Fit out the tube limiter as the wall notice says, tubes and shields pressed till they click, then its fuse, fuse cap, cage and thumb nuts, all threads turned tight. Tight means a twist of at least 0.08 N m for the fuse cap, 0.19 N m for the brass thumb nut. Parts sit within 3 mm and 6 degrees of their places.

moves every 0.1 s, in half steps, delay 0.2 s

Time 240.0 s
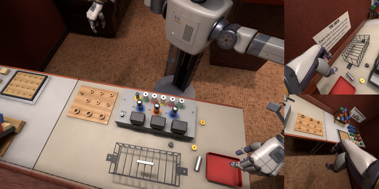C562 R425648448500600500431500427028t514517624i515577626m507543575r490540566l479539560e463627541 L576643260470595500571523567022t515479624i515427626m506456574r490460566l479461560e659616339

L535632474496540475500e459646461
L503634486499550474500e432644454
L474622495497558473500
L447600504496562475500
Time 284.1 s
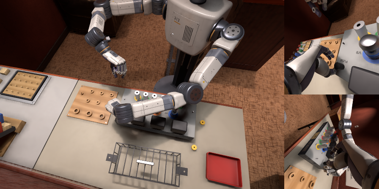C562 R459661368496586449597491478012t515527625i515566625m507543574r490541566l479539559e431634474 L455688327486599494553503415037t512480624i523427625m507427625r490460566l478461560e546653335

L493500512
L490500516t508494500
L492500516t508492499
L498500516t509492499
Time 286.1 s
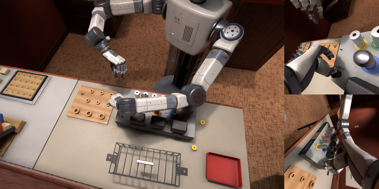C562 R459661368496586448597491478012t515527625i515566625m507543574r490541566l479539559e431634474 L459688333486599495553503415034t519476624i523427625m507427625r490460566l478461560e551659334

L502502477t492511501
L498502476t491512501
L498502476t489514501
L500502500500500500500t487516501
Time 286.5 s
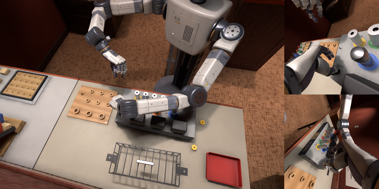C562 R459661368496585448597491478012t515527625i515566625m507543574r490541566l479539559e431634474 L460688332486599495553503415031t522474624i523427625m507427625r490460566l478461560e551659333

Lt484518500
Lt484517499
Lt486513499
Lt486513499
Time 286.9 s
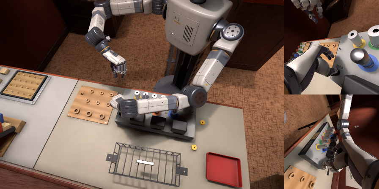C562 R460661368496586448597492478012t515527625i515566625m507543574r490541566l479539559e431634474 L460688333486599495553503415037t518479625i523427625m507427625r490460566l478461560e552659333

Lt486512499
L500492487500498500500t485511499
L505476487500492500500
L504468482501478498500
L499474478503456497500t487507498
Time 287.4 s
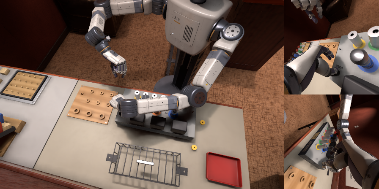C562 R459661368496586448597492478012t515527625i515566625m507543574r490541566l479539559e431634474 L460687333487599496554503416038t516481625i523427625m507427625r490460566l478461560e552659333

L497490480507440494500t502496500
L496498482508432495500t510490501
L496500482507432494500t511490501
L496504482507432494500
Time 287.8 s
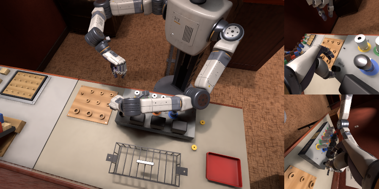C562 R459661368496586448597491478012t515527625i515566625m507543574r490541566l479539559e431634474 L461683329491599495576503435045t506487624i523427625m507427625r490460566l478461560e557661331

L496506482507432494500
L497510484508430495500
L498518489506440496500
L499528491505454498500
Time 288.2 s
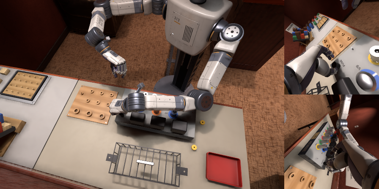C562 R459661368496586448597491478012t515527625i515566625m507543574r490541566l479539559e431634474 L460684326497600497597502475037t514480625i523427625m507427625r490460566l478461560e560664330

L499528496503472497500
L501520498
L499504502500496500500
L500500500
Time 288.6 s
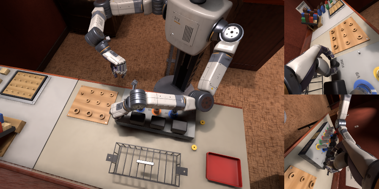C562 R459661368496586448597491478012t515527625i515566625m507543574r490541566l479539559e431634474 L460689324500600500600500503037t514479625i523427625m507427625r490460566l478461560e562667331

hold
hold
hold
Lt501495500i500504501m500505500
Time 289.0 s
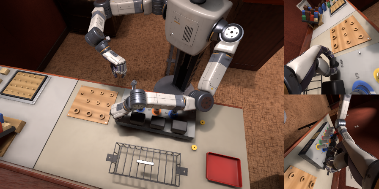C562 R459661368496586448597491478012t515527625i515566625m507543574r490541566l479539559e431634474 L460689324500600500600500503037t514479625i523427625m507427625r490460566l478461560e562667331

hold
Lt500495500i500505500m500505500
Lt500495500i500507500m500506500
Lt500495500i500506500m500505500
Lt500494500i500506500m500506500
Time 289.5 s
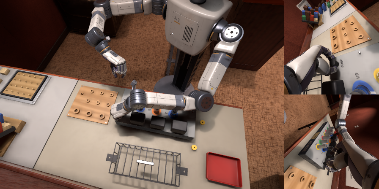C562 R459661368496586448597492478012t515527625i515566625m507543574r490541566l479539559e431634474 L460689324500600500600500503024t515473625i523434626m507434626r490460566l478461560e562667331

Lt500500499i500507500m500506500
Lt500497499i500502499m500501499
Lt501490497i500504498m500503498r500500499l500500499
Lt501483495i499506497m499505497r500500497l501500497
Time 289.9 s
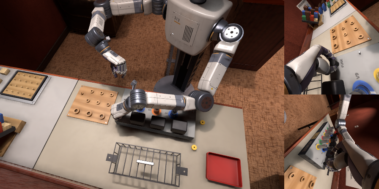C562 R459661368496586448597491478012t515527625i515566625m507543574r490541566l479539559e431634474 L460689324499600500600501503019t515473625i524439626m507439626r490460566l478461560e562667331

Lt502479494i499508497m499508497
Lr500500497l501500497
L497500501500508500500i498509498r500500497
L497500501500524500500i498509497r500500497l500500498
